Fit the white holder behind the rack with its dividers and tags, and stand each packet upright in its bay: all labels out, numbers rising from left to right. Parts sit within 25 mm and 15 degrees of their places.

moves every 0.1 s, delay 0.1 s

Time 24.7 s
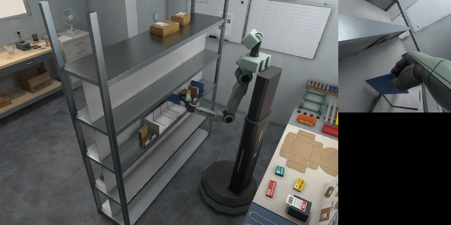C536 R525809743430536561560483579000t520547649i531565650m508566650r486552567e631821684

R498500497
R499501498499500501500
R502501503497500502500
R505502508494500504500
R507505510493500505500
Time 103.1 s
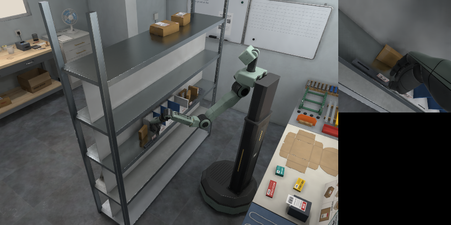C536 R473839654504600506418500557017t519538649i531574650m508574650r486548580e573816661

R491516496
R496519499
R498518501
R499516501
R500509500
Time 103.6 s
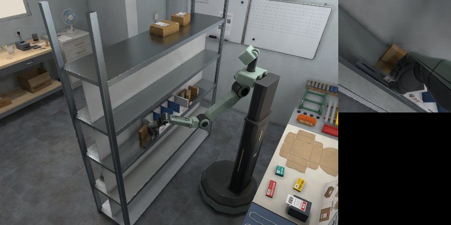C536 R468848652504600505418500557017t519538649i531574650m508574650r486548580e572815660

hold
R500499500
hold
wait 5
R500499500t500503500i500496500m500496500
Rt500505500i500494500m500495500
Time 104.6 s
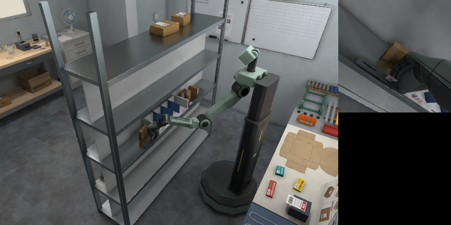C536 R468851652503600505418500557016t519539649i531574650m508574650r486548580e573816661

Rt500505500i500494500m500495500
Rt500505500i500494500m500495500
Rt500504500i500494500m500495500
Rt500504500i500495500m500494500
Rt500502499i500497499m500499499
